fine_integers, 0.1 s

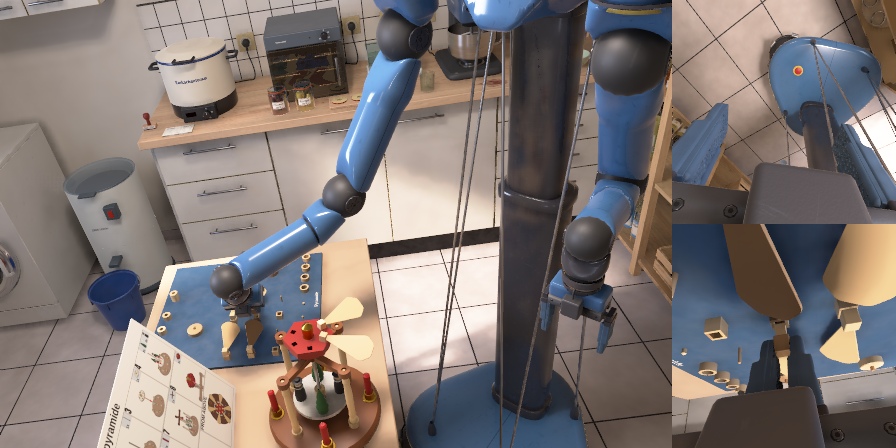R 448 -473 57, -41 -35 -84, 66 -75 0, 12. L 220 235 175, 0 0 -100, 0 -100 0, 94. Base. Camera 1005 470 1008, -56 -60 -57, -65 75 -14
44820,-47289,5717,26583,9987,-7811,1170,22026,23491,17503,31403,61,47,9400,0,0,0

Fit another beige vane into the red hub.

45221,-46353,8287,26080,10852,-7665,0,22011,23523,17501,31398,61,52,9400,6,4,2
